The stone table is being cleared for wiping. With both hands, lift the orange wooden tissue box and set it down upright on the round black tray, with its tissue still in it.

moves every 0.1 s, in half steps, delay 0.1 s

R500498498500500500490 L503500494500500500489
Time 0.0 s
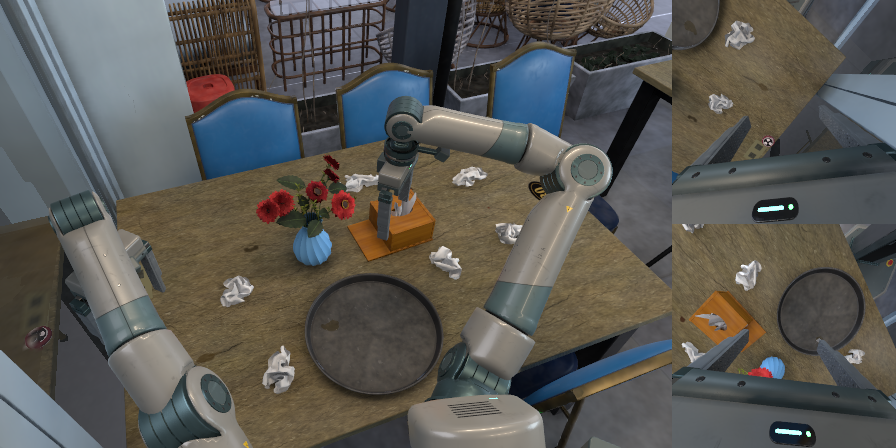C547 R535702441500600500458500409128e616650418 L405700372500600500458500409128e453664309

R504500502500504500500 L515504496500496498500
R507506511500510500500 L533510495501490494500
R510510519498518498500 L551514495503486492500e485438436
R511512525498522498489 L565516495503482490487e481444432
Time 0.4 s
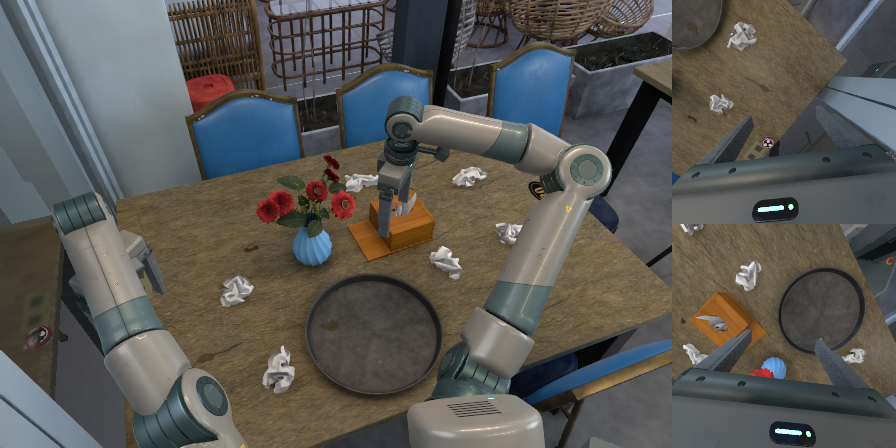C547 R536702442500600500456500410118e616650418 L407701372502600500461500408117e453661307

R516518540498530498500 L589528497503476486500e474454425
R520524556498538498490 L615538498504470482488e462466422
R525530569498544498500 L637548500504466480500e452482421
R528532577498548496490 L649550500504464478488e447500428
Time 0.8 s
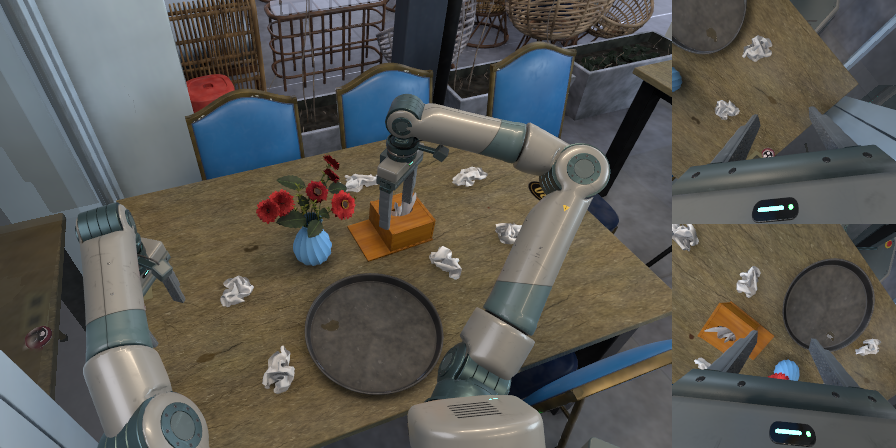C547 R538705449501600498441499419097e616650419 L421706372508600502474504404092e449652295

R528532581498548496500 L651554500504464478500e454508441
R529532584500546498490 L649556500506464479489e455518453
R529532586500544498500 L647558501504464478500e466516464
R531534588500544498490 L647558501504464478489e477510473
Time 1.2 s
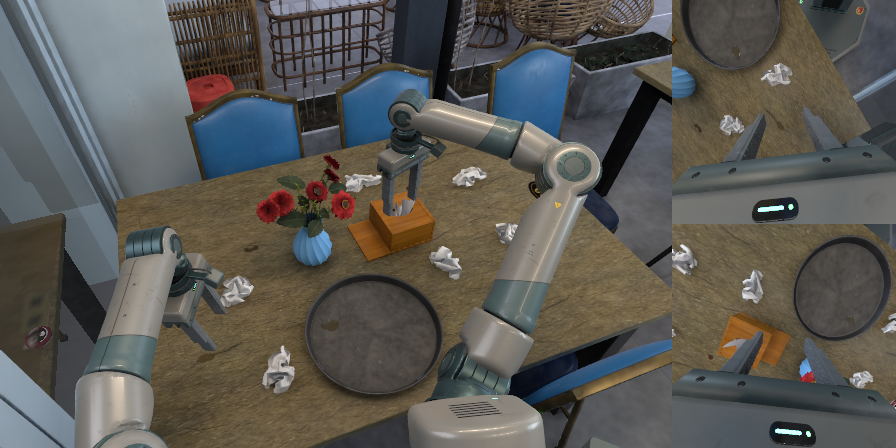C547 R542711462502600496423499437077e614652421 L444715373518598507493508401069e442651284

R531534592500544498500 L647560501504466478500e490502485
R530536594500546498490 L645564501504466478488e491506491
R532538596500546500500 L645564501504466478500e492508497
R532540596500546500495 L643564501505464476494e497506506
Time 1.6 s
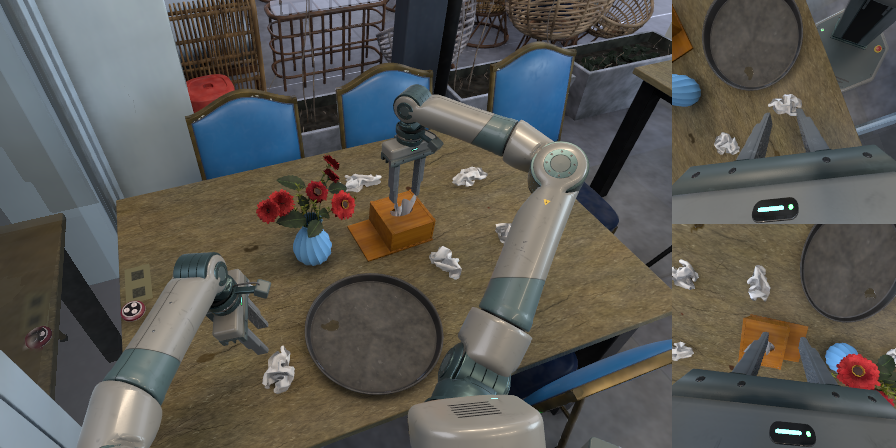C547 R547717477502600494410499457057e611654425 L466725374526596513513510401046e440652280

R532544598500546500500 L642566503505464476500e499510512
R531548602500548498500 L640566503505462476500e500516520
R533552604500550498500 L640568505505462476500
R533554606500550498500 L636566504505460476500
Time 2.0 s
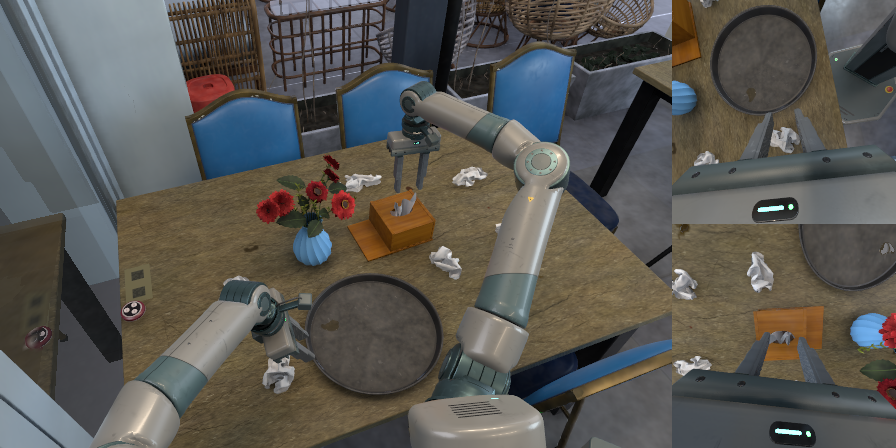C547 R552724492500600493402499482052e606659430 L489735374533592521533510406040e440652281

R533558606500552500500 L632566504505460476500
R533562604500552500500 L624562503505460476500
R532566600500552500500 L614558502505460476500e567464549
R528566594500550498500 L600552505505462476500e581456551
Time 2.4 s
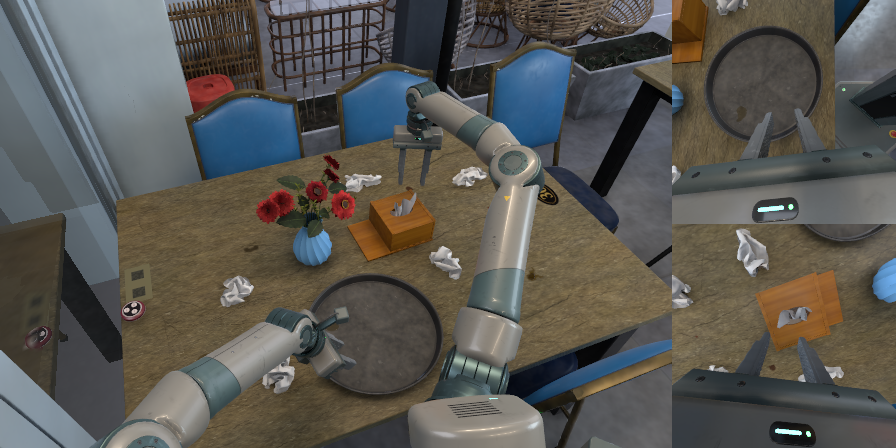C547 R557734509498600491401499510052e598666438 L509745375539587531554506416040e445650286

R524562579500544498500 L578542502504466480500e580460547
R520552562502538498500 L558532502504472482500e568470539
R512536539502526500500 L534518500503480488500e542484525
Le521494514
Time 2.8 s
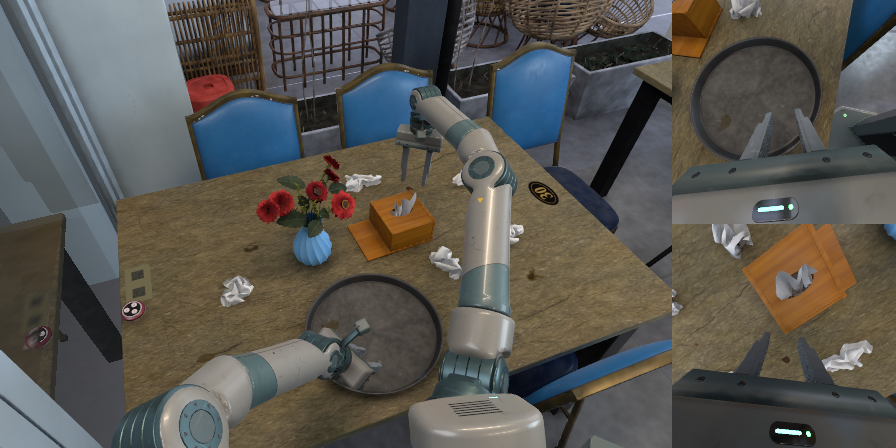C547 R561744522497600491406501533052e587676445 L522752376541582540569501427040e457643293

L506502499
hold
hold
R502498496
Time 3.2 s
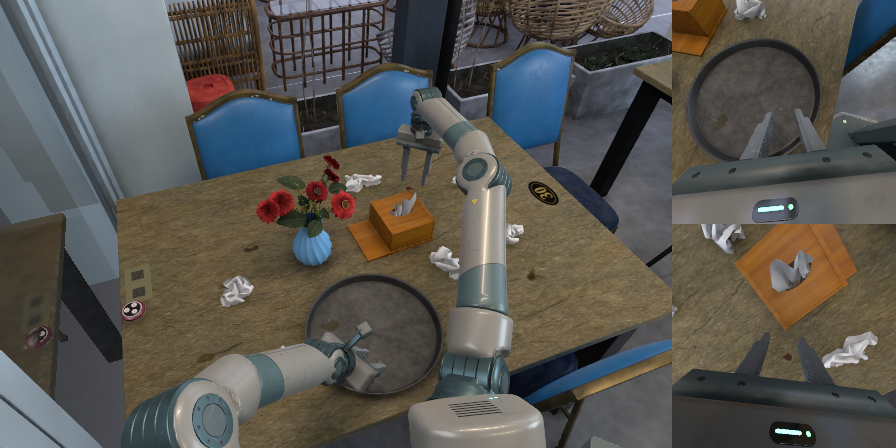C547 R561745524497600492407500537052e585678447 L523753376542581542571500430040e460642294

hold
hold
R503494492 L502496496
L504496496
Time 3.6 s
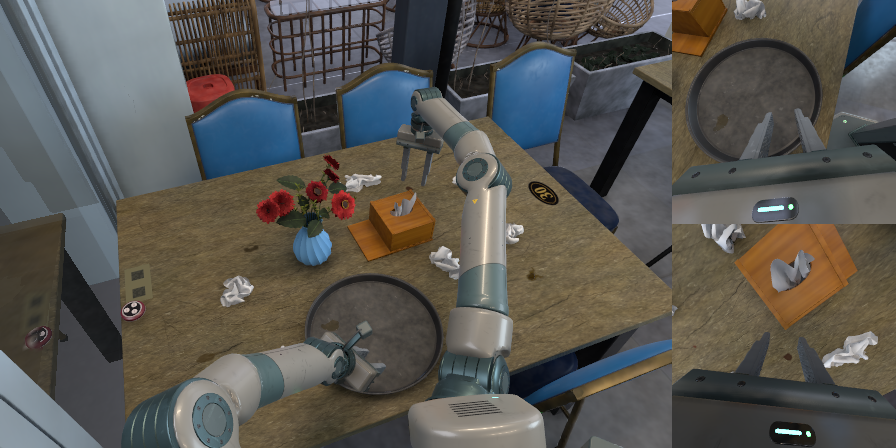C547 R561745524497600492407500537052e585678447 L523753376542581542571500430040e460642295

R501494492
hold
R501496494
hold
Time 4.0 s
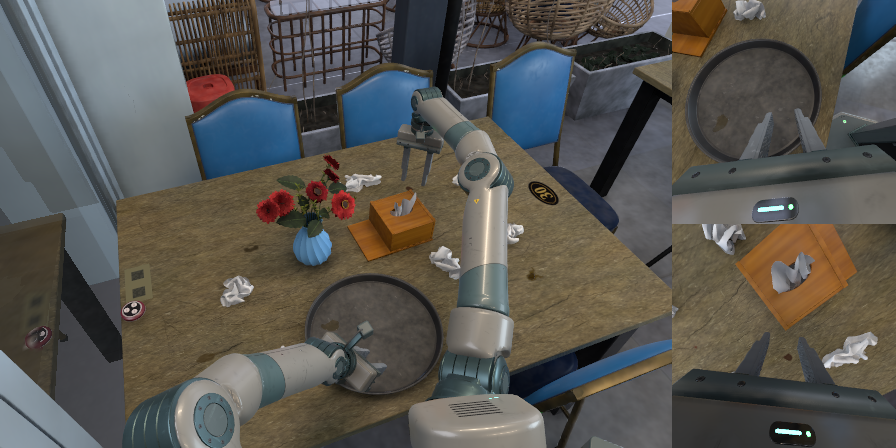C547 R561745523497600492407500537052e586678446 L523753376542581542571500430040e460641295

L500498496
R501500494 L500502496
R497522492 L498520496
R496546485 L496542496
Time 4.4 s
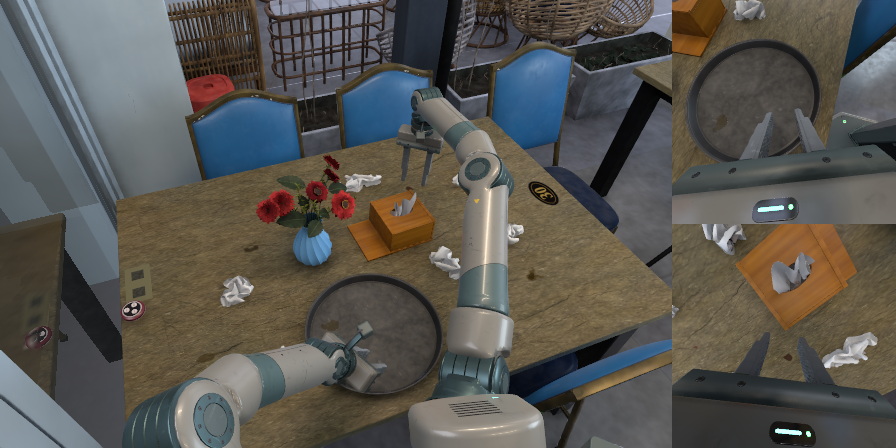C547 R561745523497600492407500537052e586677446 L523753376542581542571500430040e460641294

R492562481500498500500 L494560495
R491562475e526514499 L493566493
R489546469 L494558477
R488528463498502500500 L494542459
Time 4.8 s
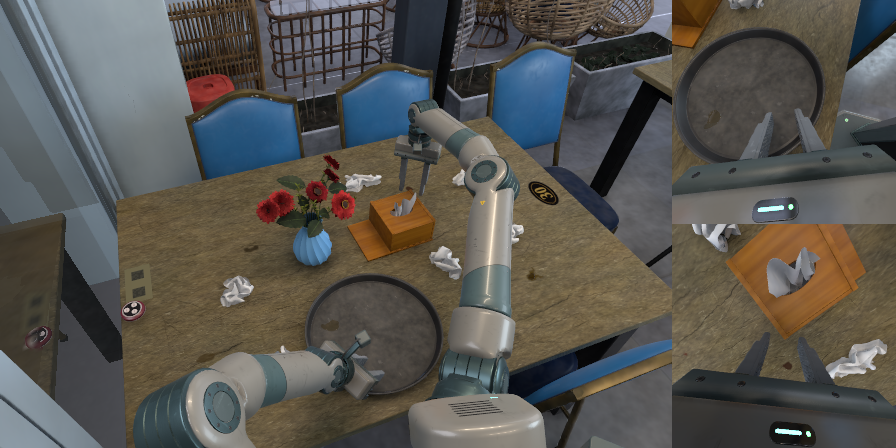C547 R560754521497600492407500536052e590680446 L522762376542581542571500429040e461645299

R489512453496504502500 L496524439
R488504444492508501500 L497510431
R489502432486510502500 L499504432498500502500
R488500424484514502500 L499500436
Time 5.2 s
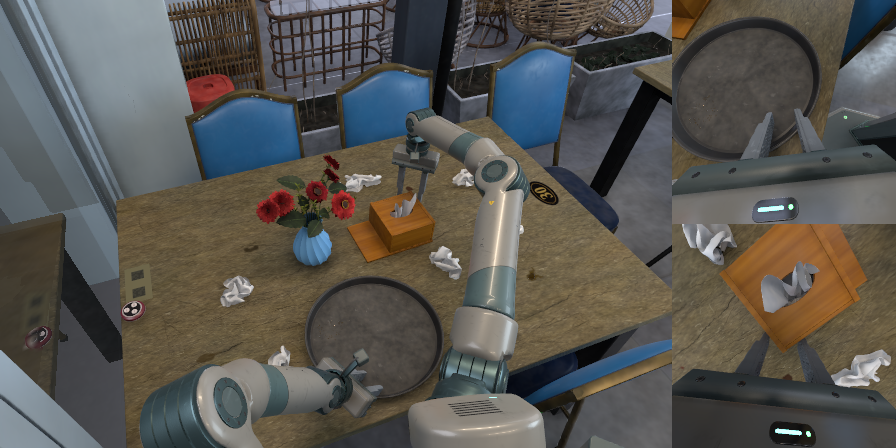C547 R558757514497599490408501539053e595678444 L522766368542580543571501430039e463643299

R488500420482516502500e523490488 L500480466500500500500
R488498420482518502500e523490488 L500456502504500496500
R490498421482520502500e522486486 L500434552513498489500
R492498421482520502500 L498422592522494480500
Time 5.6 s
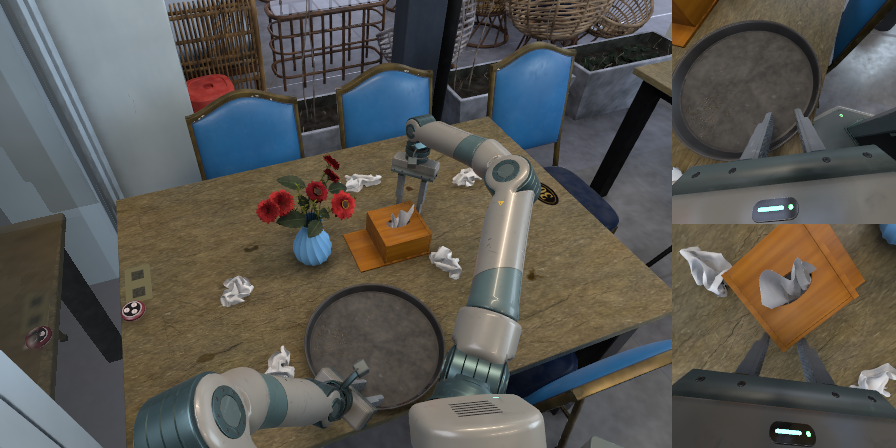C547 R556757503494598481411504546052e599676442 L522763364542580544572501430040e463640295

R492498423481520504500 L497426618527492477500
R494498425481520504500 L496432632529492475500
R494498427483520504500 L495442638529492477500
R493498431483520504500 L495450640527492477500
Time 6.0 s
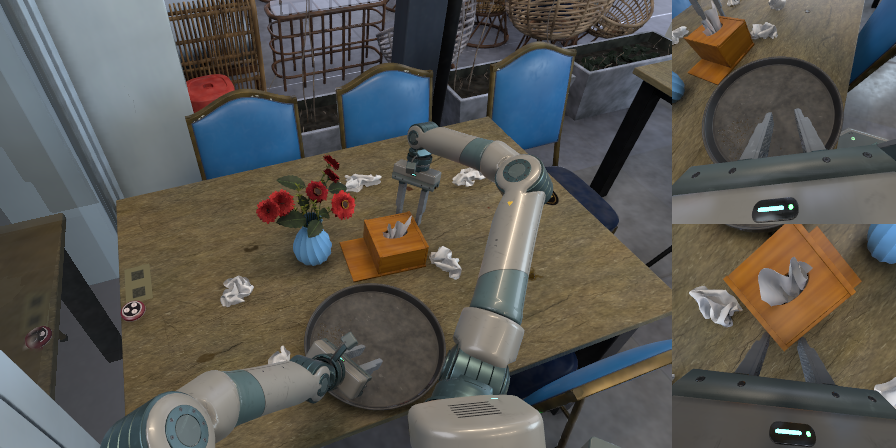C547 R554758491490596473417507555052e604673439 L521752382549568555574501433040e453647293

R495498437487518505500 L493458642526492479500
R494498445487516505500 L493462642526492479500
R495498451490514503500 L493468644526492479500
R496498457492512503500 L493474644526490479500
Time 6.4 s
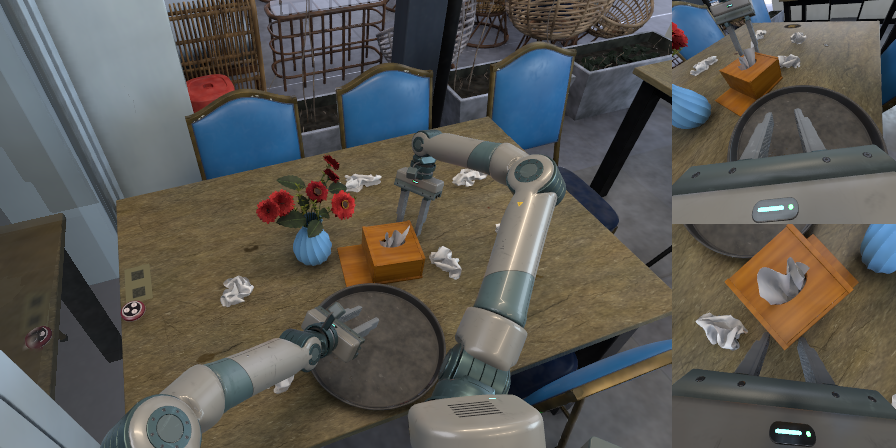C547 R553758482485593468423509563052e609671436 L520745404554554565577501436040e444663299

R499498470494508501500 L493480642526490479500
L494486636526490479500
L496492618526492481500
L496496596522492482500
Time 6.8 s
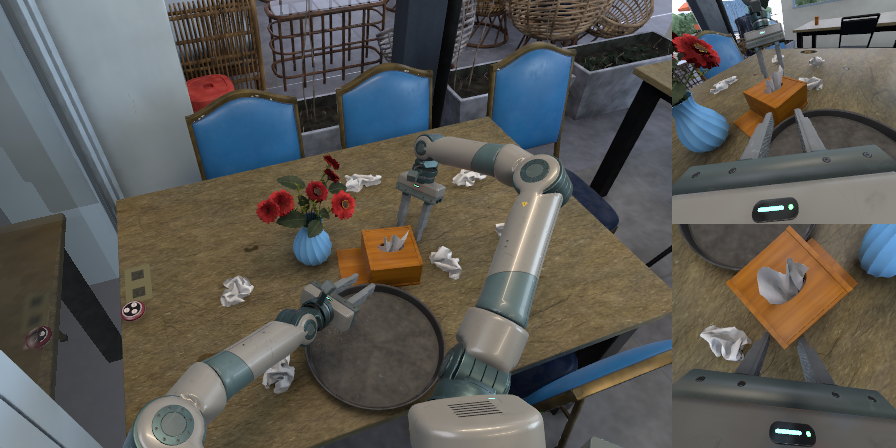C547 R553758478483592466426511566052e611670434 L519742427556538574579500439040e440684307

L495498562515494488500
hold
hold
L502496500
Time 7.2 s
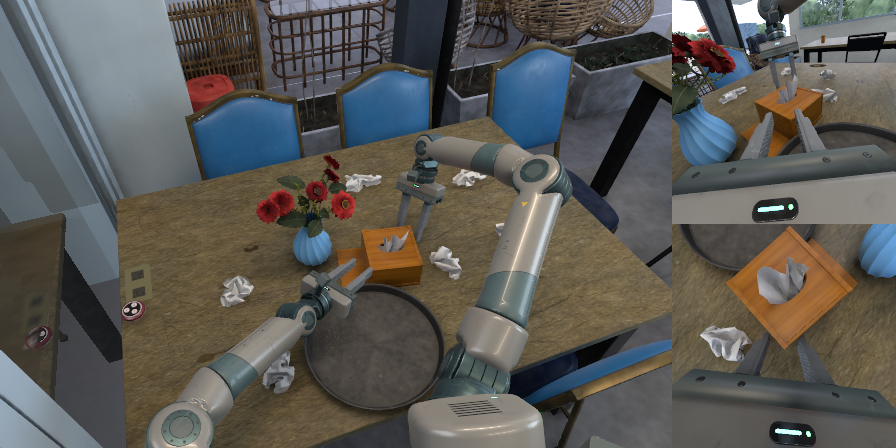C547 R553758478483592465426511566052e611670434 L518742437556528578581499441040e440701312

hold
hold
hold
hold
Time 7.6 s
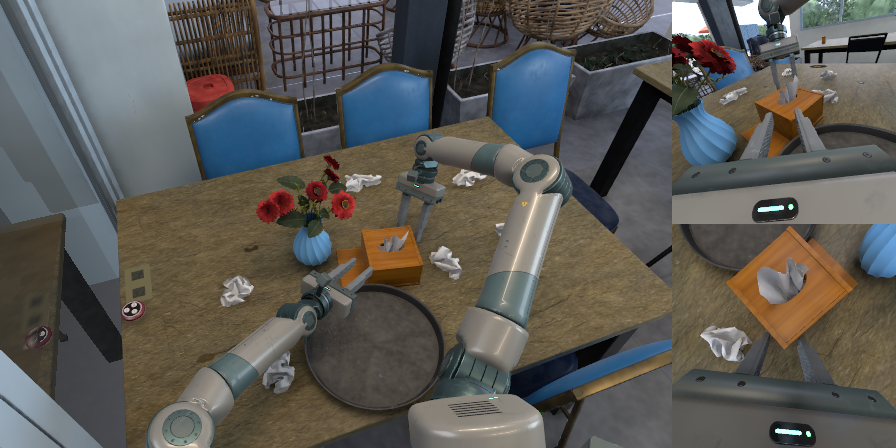C547 R553758478483592465426511566052e611670434 L518742437556528578581499442040e440701313

R498498498
hold
hold
hold
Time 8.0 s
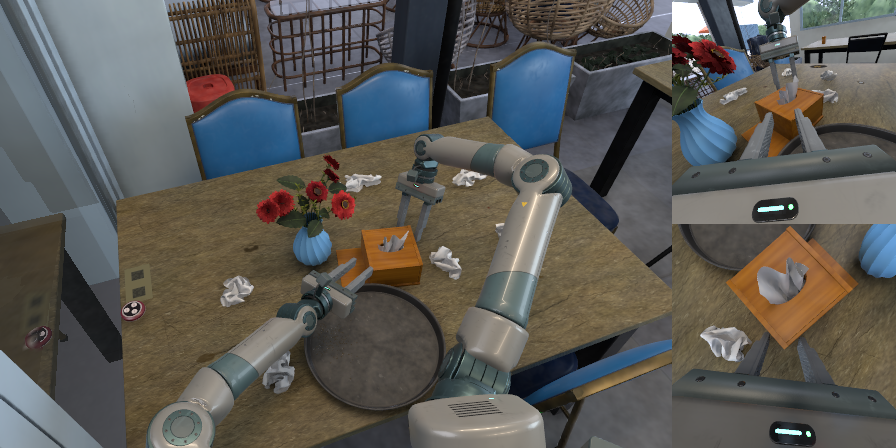C547 R553758478483592465425511566052e611670434 L518742437556528578581499442040e440701313

hold
R500498498500498500500 L511522495502502500500
R500498498500494500500e491504507 L521548496502504500500
R500500500500492500500e489506509 L530576501
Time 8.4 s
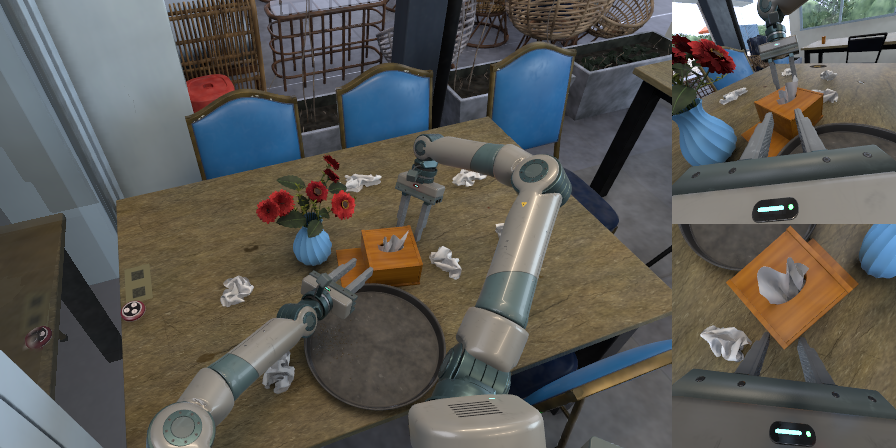C547 R553758478483592465425511565052e611670434 L519743437556528578581500441040e440702313

R500500498500490500500 L533586512500504500500
R500500498500490500500 L536576522
R500500498500492500500 L537556532
R500498498500494500500 L533530534
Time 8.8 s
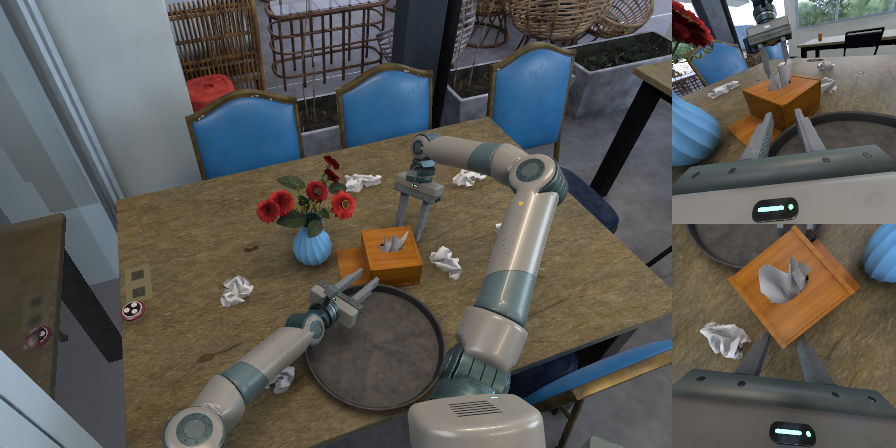C547 R552758478485592464422511561052e610670435 L524756440558528577580500440040e442714316

R502498498 L531512533
L525502531
L525500527
L522498520
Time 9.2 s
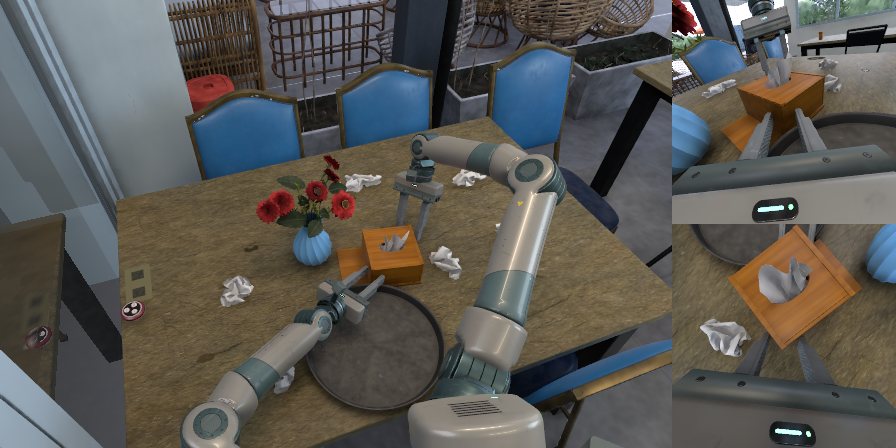C547 R553758479486592464421511560053e609671436 L528759445558528577580500440043e448719320

R497498490498500502490 L519496514500500500490
R493498487498500504490 L515494510500500500490
R492498485498500504490 L513494507500500500490
R490498483496498504500 L515494508500500500490
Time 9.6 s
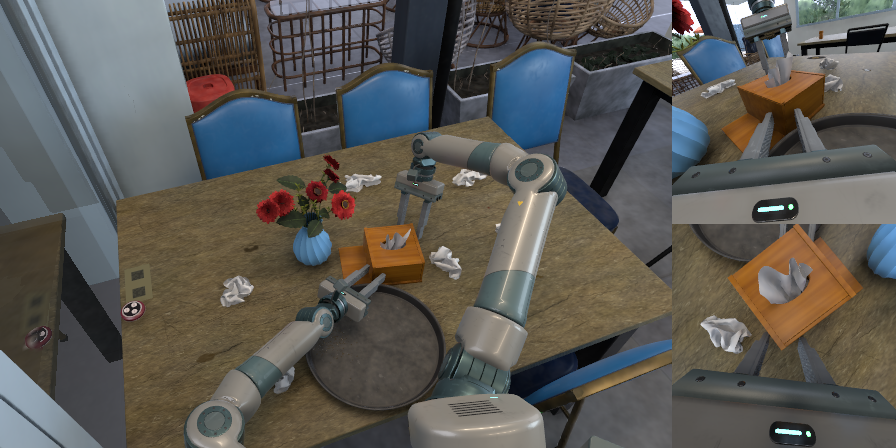C547 R554758480487593466421511561053e609670435 L528759446558528577580500440039e449720321

R490490483 L515486508500500500490
R490472481 L517470510502500500490
R490452481 L517450510502500500490
R490432481 L515430510502502500490
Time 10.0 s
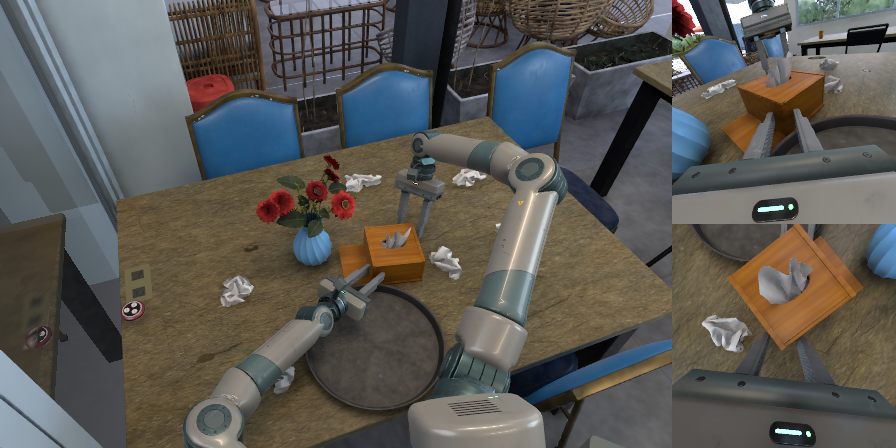C547 R554757481487593466421511560053e609670435 L528758446558528577580500440036e449718321

R488426481 L515424508
R488430481 L515426510
R488446481 L517440510
R490466481
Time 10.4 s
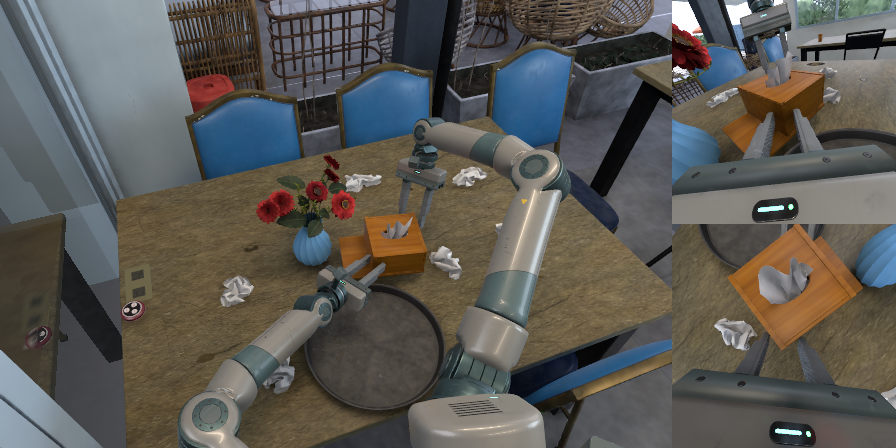C547 R554746481487593467421511561053e609666433 L528747446558529576579500439036e448710321

hold
L517490508
hold
hold
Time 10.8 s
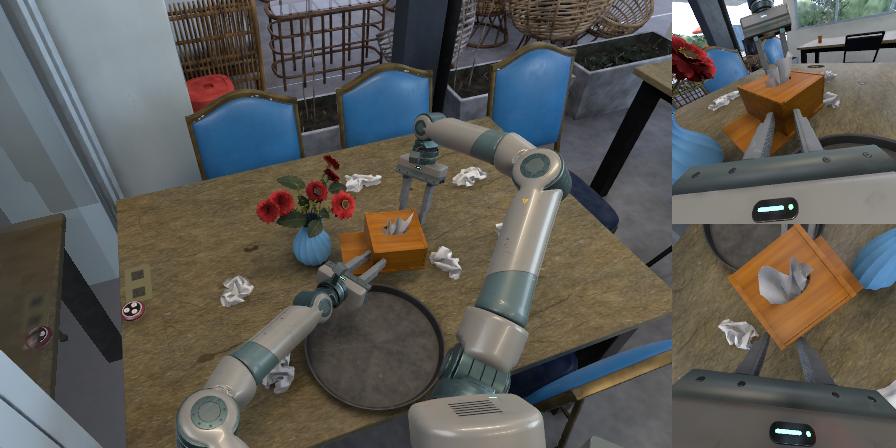C547 R554744481487593467421511560053e609664432 L528745446558528576579500439036e448707321

R493494453e511492489 L524492480502498500500
R498492423493496505500e525476472 L530488449
R500488385493494505500 L534486411502496500500
R497486361493494505500 L532484387500496500500e503370470
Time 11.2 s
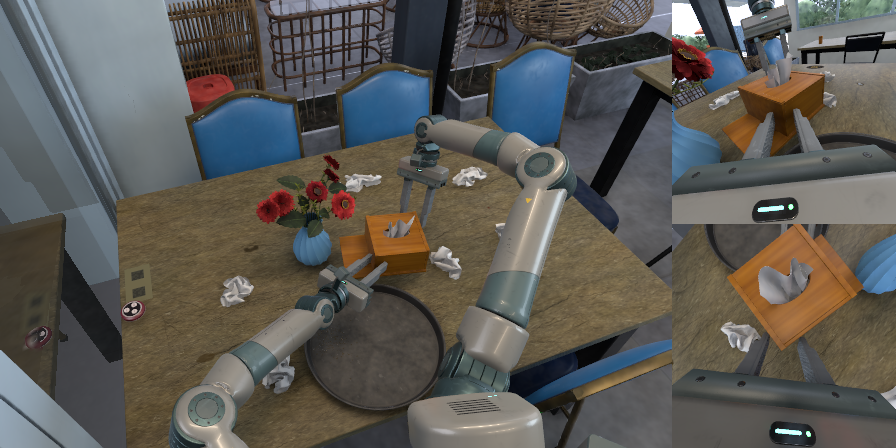C547 R555743476487593467420511560053e610662430 L529744441557528577580500440035e448702320

R492488348491494505500 L525488374500494500500
R484492345491492505500 L518492369498494500500
R478496343491492505500e545484454 L512494369500492500500
R472498344492490503500e548500465 L506496368500492500500
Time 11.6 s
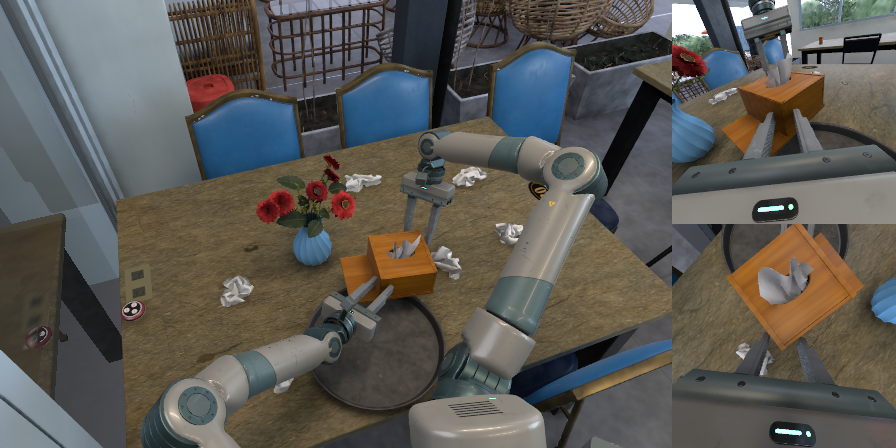C547 R555742456489594467418510557052e618654420 L531742420554528579583500444035e447680313

R466500344492490503500 L502500369500492500500
R460504345489490505500 L496504371500490500500
R452512348489488505500 L487512374500490500500e495464467
R447522356489488505500 L482522381500488500500
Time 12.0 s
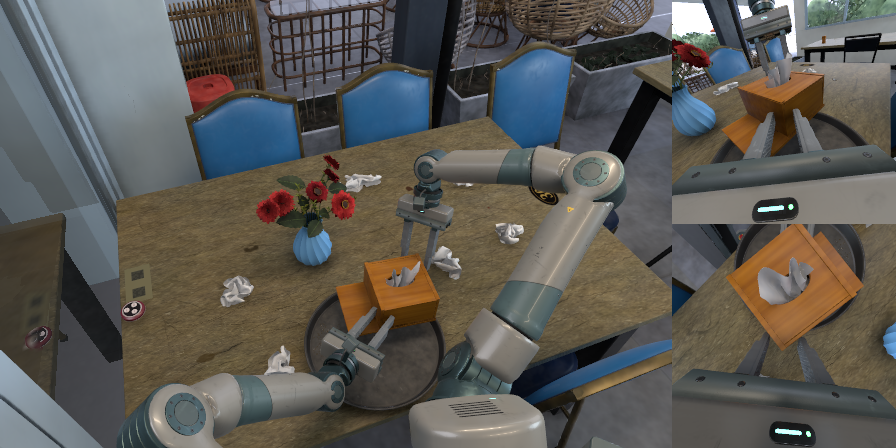C547 R551743435491594466415511552052e624652414 L529743398550528582586500448035e446668305

R450540380491488505500 L484538406500490500500
R460554407491490505500 L489552436500492500500
R472560439 L497560472e493550527
R482560460 L503558494
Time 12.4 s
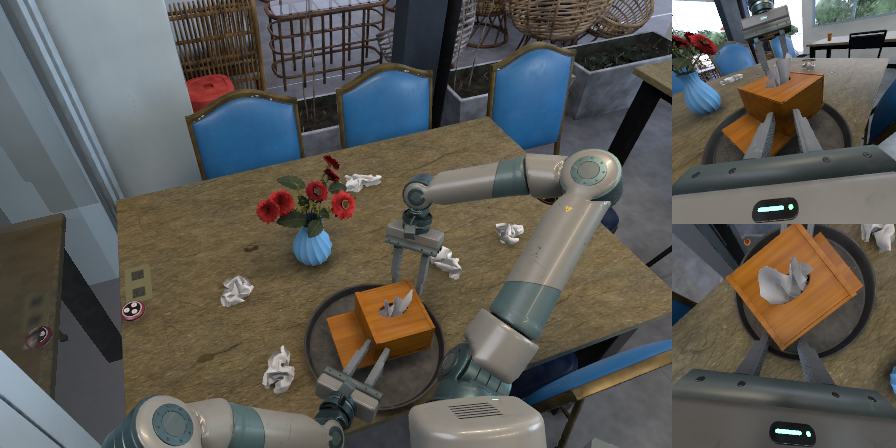C547 R545749420493594466412511546052e622651414 L525749381545528585588499453034e443667301

R489550473 L507548507
R493540475 L511538511
R492524477
L508510515502500500500
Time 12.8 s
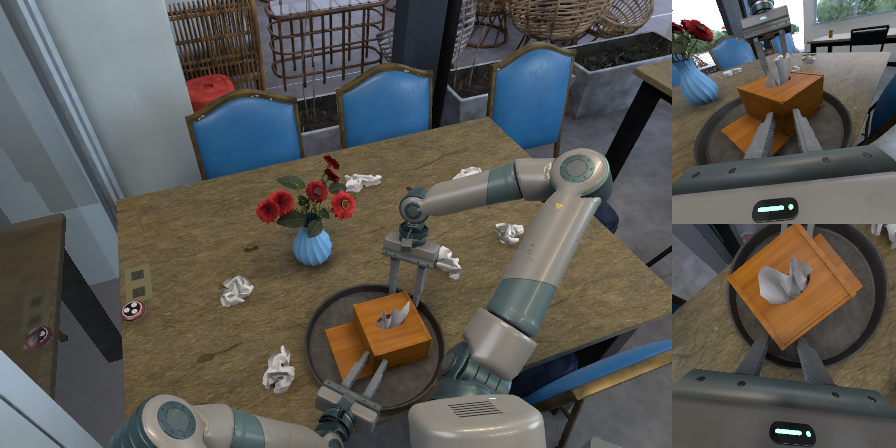C547 R544757419493593465412511545052e620654418 L525757380544528585589499454034e441675304

L508502517502500500490
R492504479494500503490 L508500517
hold
hold
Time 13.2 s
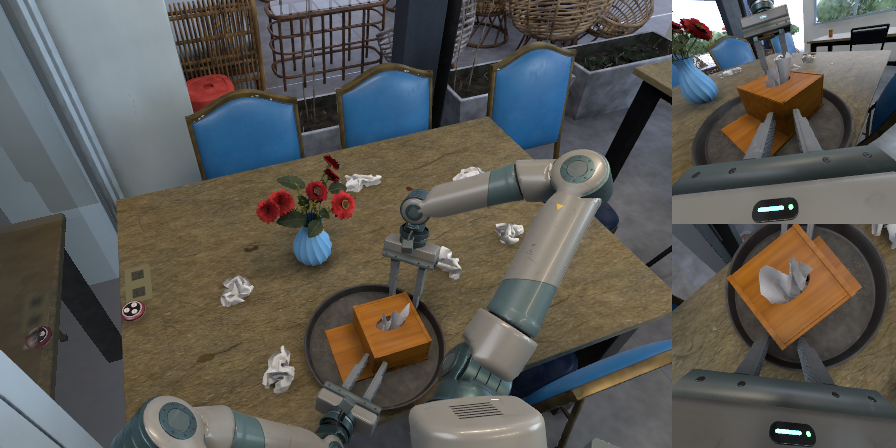C547 R544757419492593465411510545052e620654419 L525758379544528585589500454034e441677305

hold
hold
hold
hold
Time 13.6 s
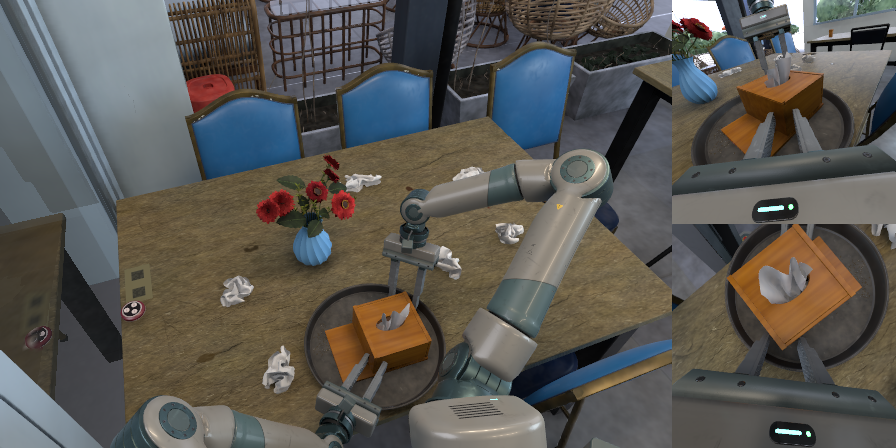C547 R544757419492593465411510545052e620654419 L525758379544528585589500454034e441677305

hold
hold
hold
hold
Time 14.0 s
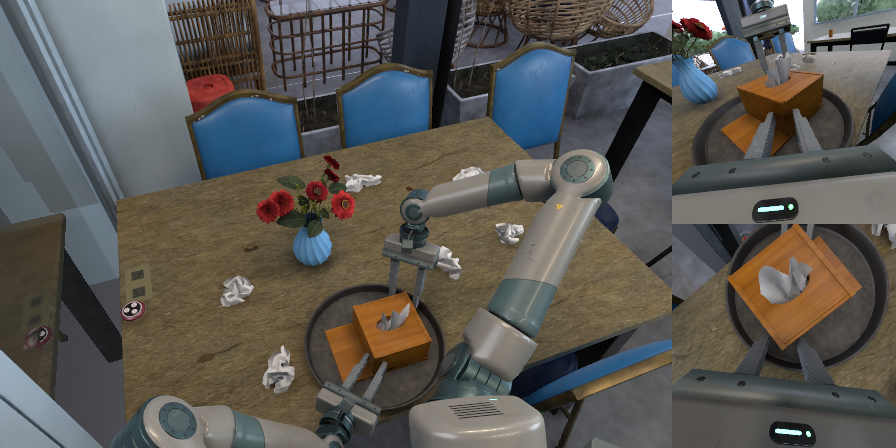C547 R544757419492593465411510545052e620654419 L525758379544528585589500454034e441677305

hold
hold
hold
hold
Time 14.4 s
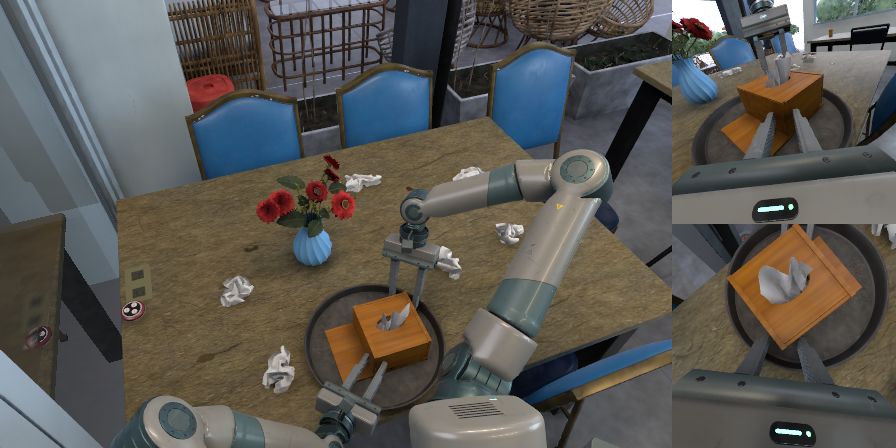C547 R544757419492593465411510545052e620654419 L525758379544528585589500454034e441677305

hold
hold
hold
hold
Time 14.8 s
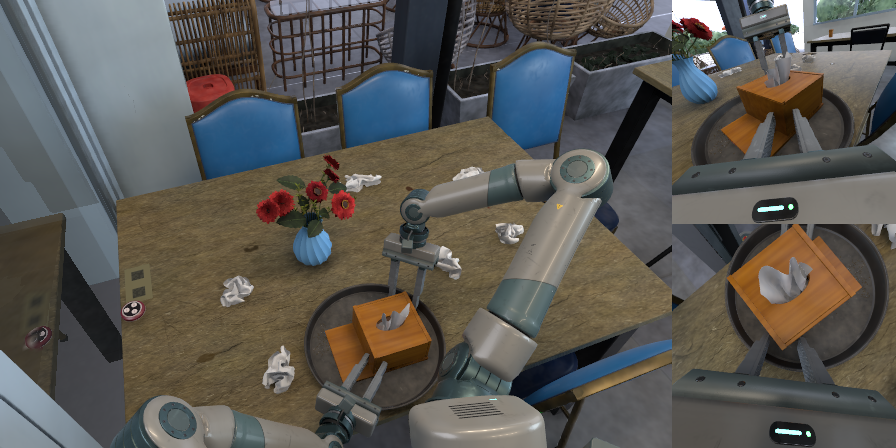C547 R544757419492593465411510545052e620654419 L525758379544528585589500454034e441677305

hold
hold
R504498498492500501511 L502492502500500500514
R514488520492500501539 L493484487500500500540
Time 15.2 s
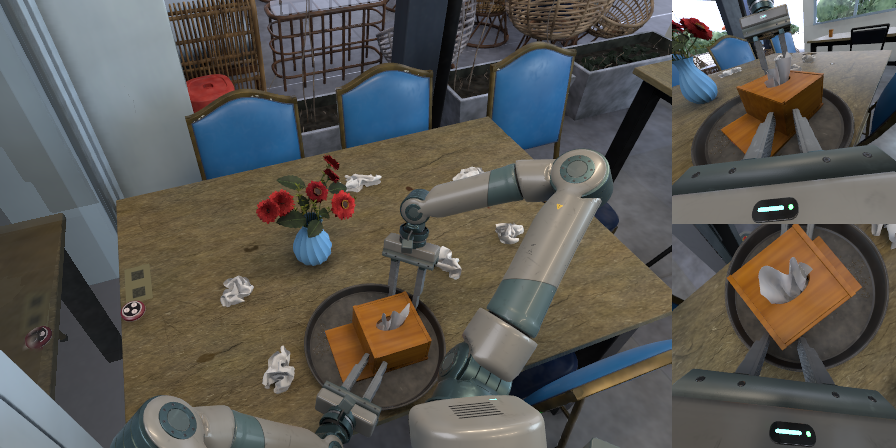C547 R544757419492593465411510545052e620654419 L525758379544528585589500454034e441677305

R524460541 L487462474500500500540e495460469
R529428553498502500540 L484434462500500500525
R527400547500502500540 L485408466
R522390537500500500540e517484470 L493396475500500500503e509400431
